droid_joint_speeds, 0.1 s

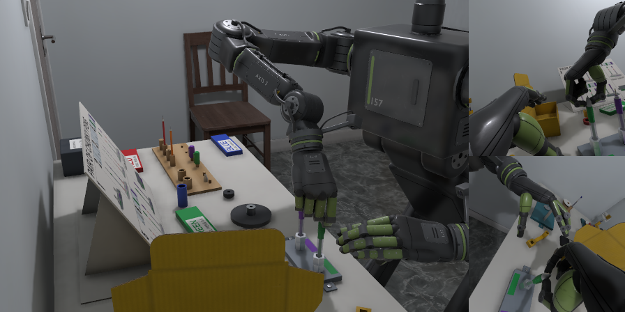R joints 100 16 -108 108 72 -42 40, 399 94 120, -1 0 -100, 45 89 -1, 1, tips 17 35 106, 20 57 108, 7 45 63, -10 42 56, -22 42 51. L joints -14 13 23 127 83 -57 -26, 397 201 122, 42 -67 -61, -74 14 -66, 96, tips 15 12 123, 21 -106 124, 4 -106 125, -13 -107 122, -28 -104 102. Torso joints 392. Base. Camera 967 656 600, -51 -76 -40, -83 56 -1

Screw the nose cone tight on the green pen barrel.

[-0.10, -0.25, 0.13, 0.26, -0.84, -1.13, 2.02, 1.00, 0.000, 0.000, 0.000, 0.000, 0.000, 0.000, 0.000, 0.000, 0.000, 0.000, 0.000, 0.000, 0.000, 0.000, 0.000, 0.00, 0.00, 0.00, 0.00, 0.00, 0.00, 0.00, 0.00, 0.000, 0.000, 0.000, 0.000, 0.000, 0.000, 0.000, 0.000, 0.000, 0.000, 0.000, 0.000, 0.000, 0.000, 0.000, 0.000, 0.000, 0.000, 0.00]
